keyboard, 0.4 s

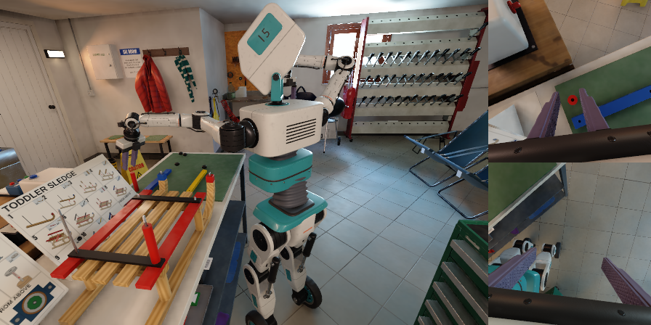R 225 236 1319, 0 100 0, 81 0 59, 128. L -605 442 1030, -38 91 17, 41 0 91, 38. Base. Camera 602, -2 40 92, 100 4 0

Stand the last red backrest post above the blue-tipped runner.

L> f18 w1
